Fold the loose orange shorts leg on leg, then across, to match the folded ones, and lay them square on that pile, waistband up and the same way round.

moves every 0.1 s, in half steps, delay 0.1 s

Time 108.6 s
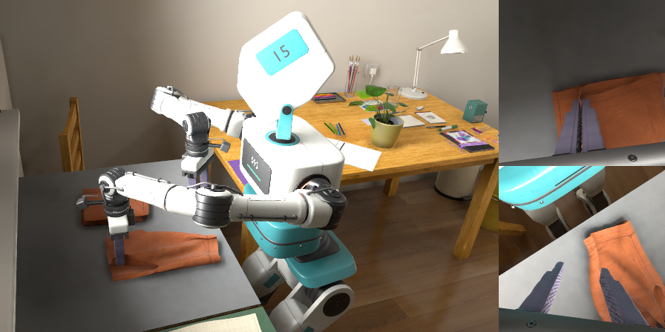C529 R477713561508600497468500405060e439658631 L424737518500600500468500595003e489659481

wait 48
L500500500502500501500
L500498494512500505500e513496470
L503498487525500508500
L504496484531500509500
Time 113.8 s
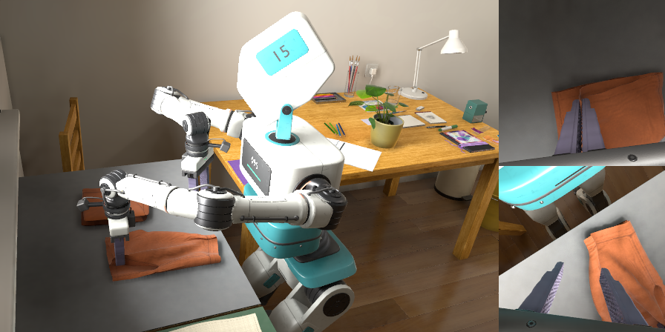C529 R477713562508600497468500405060e439658631 L425737516497600509469490594003e492659474

L505498486531500509500
L503502487530500511500
L504506484532500511500
L504508483531500509500e542530446
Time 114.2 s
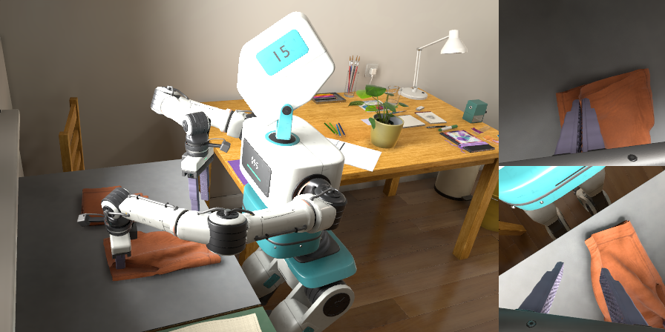C529 R477713561508600497468500405060e439658631 L425737514490595529470469590003e498663463

L502508485529500509500
L502506491518500506500
hold
hold
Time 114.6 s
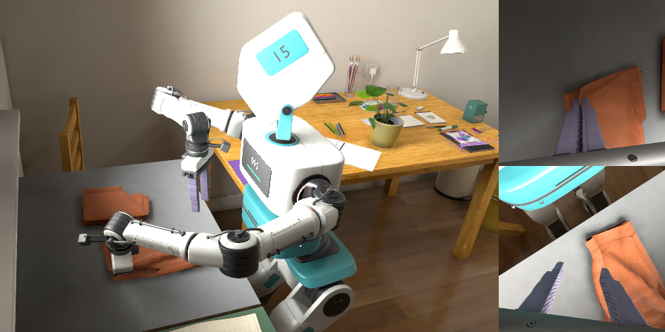C529 R477713561508600497468500405060e439658631 L426738511485588545472453584003e506670454

hold
hold
L502500493493500498509
L505498486489500497521
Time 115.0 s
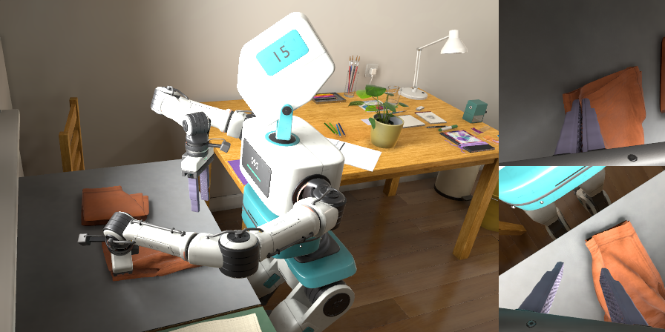C529 R477713561508600497468500405060e439658631 L426738511486588544472453584003e506670454

L506498484486500495500
L506500484486500495524
L508498482486500495500
L511498477486500495503
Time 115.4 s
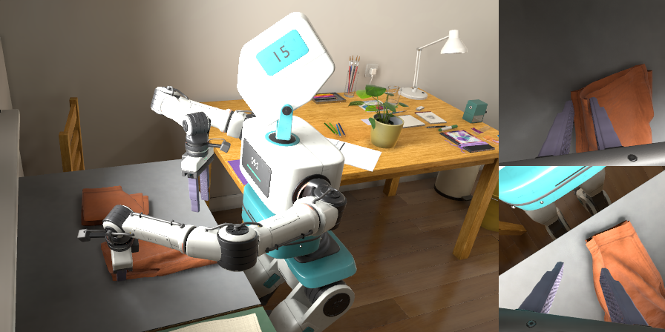C529 R477713561508600497468500405060e439658631 L427738507488593535470463588027e504667455

L510498475487500497500
L510496475486500495510
L510476483488502495500
L512454491491506496510
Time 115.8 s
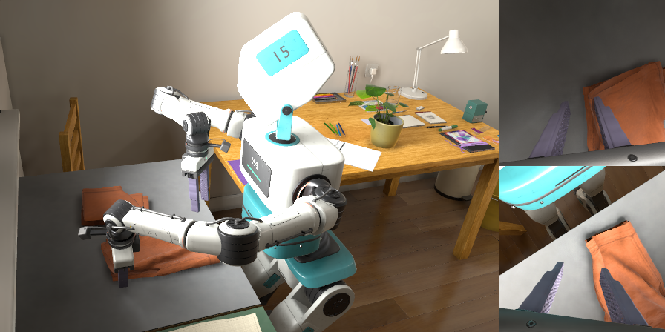C529 R477713561508600497468500405060e439658631 L430737502492596526469473591040e504664456

L514444497491508498500
L516442498491508498510e504460507
L533440510489506497500e510452506
L552438526487506497510e515450502
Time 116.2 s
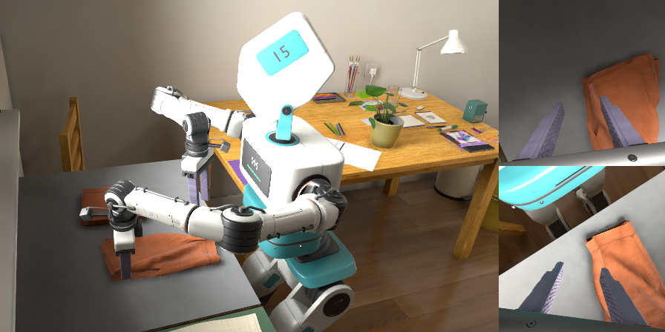C529 R477713561508600497468500405060e439658631 L435723502495598518474481595060e506654457

L560436533487508497500e517450504
L562436532486508495510e516450508
L562438532486506495500e515452511
L562438532488506495510e514452515
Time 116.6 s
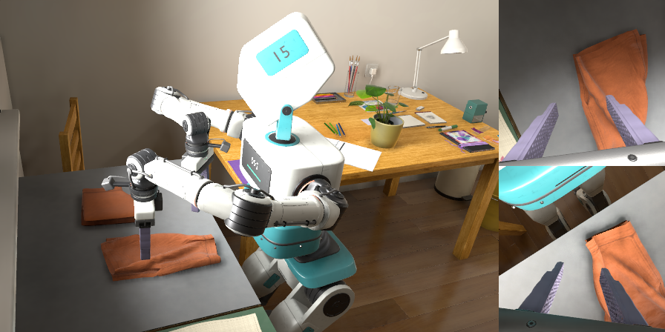C529 R477713561508600497468500405060e439658631 L446711508497600509479490597080e509646458

L562438532488508495500
L557442531489508497500
L536464520491504498500
hold
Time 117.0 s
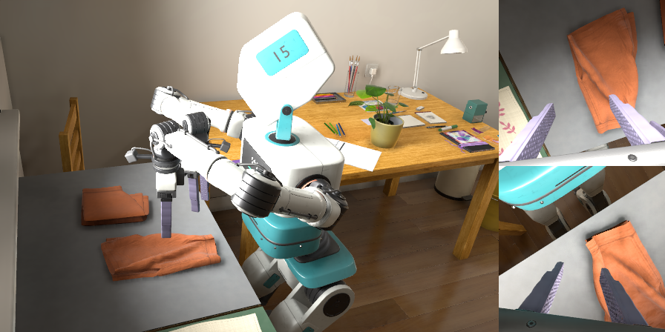C529 R477713561508600497468500405060e439658631 L459698515499600501484499599090e512636461

hold
hold
L500500500
hold
R503504495500508500497 L501500489502504500497
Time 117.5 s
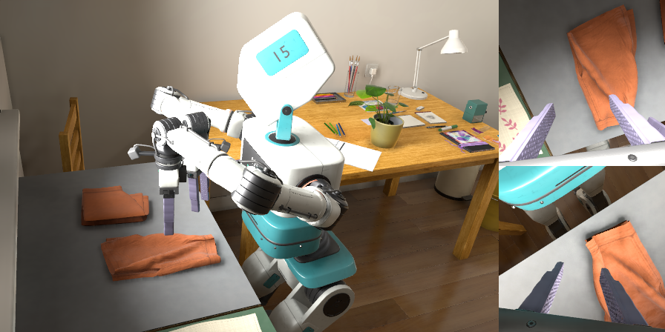C529 R477713561508600497468500405060e439658631 L459697515500600500483500599090e512634462

R509512485500520502500e501488481 L505502470502512500500
R513516478501528504500 L508504457500518500500
R513518476501530504500 L511504452500520500500
R513518478499532504500 L511504452500518500495
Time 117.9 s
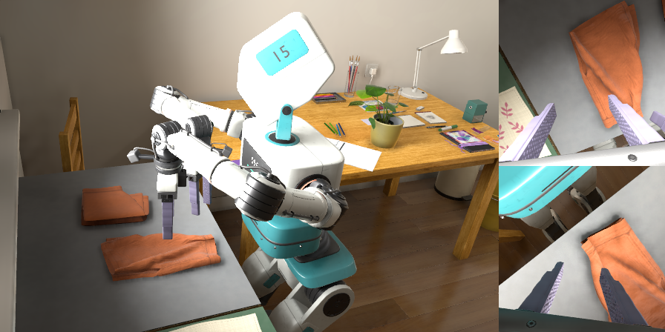C529 R479715558506600497454500411058e439656626 L460698508500600500493500600087e516637456

R513518478499532502497 L509504452498518500500
R513516478500532502496 L509504454498520500500
R513518478501532504500 L509504454500520500500e525508477
R513518478499532504500 L509504452500518498495
